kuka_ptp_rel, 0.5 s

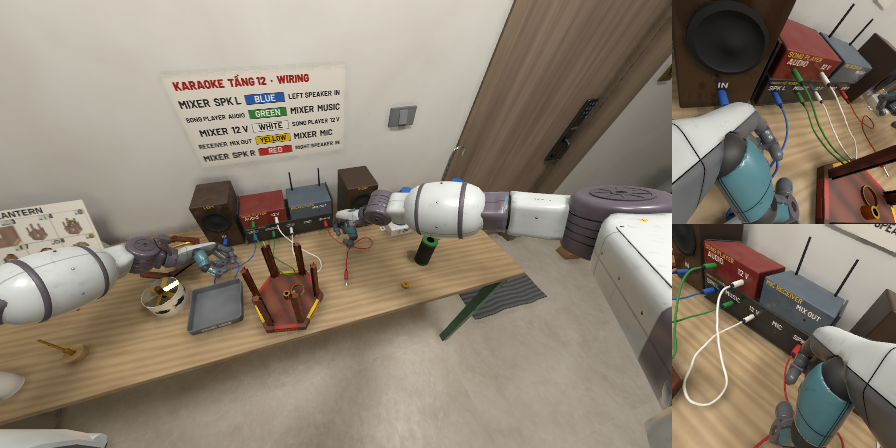R joints 85 38 -103 96 58 -36 48, 688 -24 93, -11 16 -98, 87 49 -2, 15, tips 24 34 133, 26 83 135, 9 54 93. L joints 55 71 -78 88 139 -38 -3, 571 368 76, -28 -80 -54, -93 9 35, 15, tips 24 -33 133, 26 -83 135, 9 -54 93. Torso joints 560. Base. Head 0 45. Camera 120 -1 743, 71 0 -71, 0 -100 0

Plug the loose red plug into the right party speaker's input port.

R: PTP_REL {A1 0.07, A2 -0.47, A3 1.11, A4 -6.61, A5 35.06, A6 0.25, A7 -47.97}
R: GRIP(15.1)
L: PTP_REL {A1 0.05, A2 0.05, A3 -0.01, A4 0.12, A5 -0.07, A6 0.06, A7 0.08}
L: GRIP(15.0)
